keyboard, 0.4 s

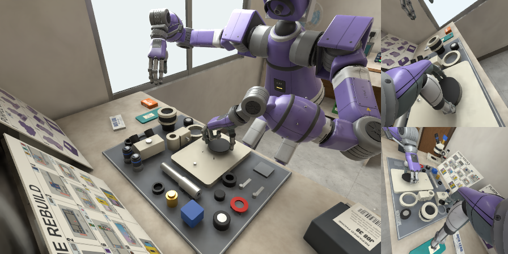R -117 296 821, 0 100 0, -10 0 -99, 96, tips 15 -12 123, 21 106 124, 4 106 125, -13 107 122. L 97 463 594, 1 100 0, 86 -1 -51, 74, tips 15 -1 125, 24 -90 126, 6 -90 126, -10 -42 56. Base. Camera 514, -1 55 83, 100 1 0

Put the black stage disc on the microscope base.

L> a1 f2 w1 x15
